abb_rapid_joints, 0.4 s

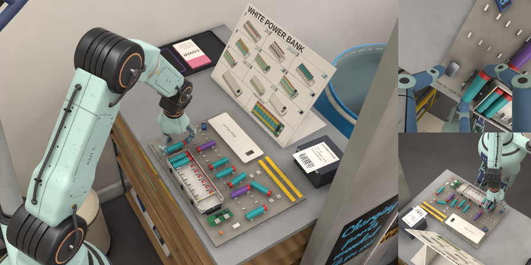R joints -31 29 109 6 32 111, 385 281 45, -1 15 -99, 7 -99 -15, 73, tips 0 -44 147, 39 22 147, -39 22 147. Torso joints 275. Base. Camera 40 -532 1062, 32 59 -74, 88 -48 0
MoveAbsJ [-31.1,28.7,109.0,6.3,31.8,111.3], vmax, fine, tool0;
g_MoveTo 73.2;
Set_thumb [0.0,-44.0,146.6];
Set_index [39.4,21.9,146.7];
Set_middle [-38.9,22.0,146.7];
Set_torso [274.7];
Set_base [0.0,0.0,0.0];

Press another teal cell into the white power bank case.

MoveAbsJ [-28.2,34.8,94.9,5.9,39.7,111.1], vmax, fine, tool0;
g_MoveTo 58.2;
Set_thumb [0.0,-43.6,145.9];
Set_index [34.5,21.2,146.8];
Set_middle [-35.2,21.1,146.7];
Set_base [-0.1,-0.1,0.0];
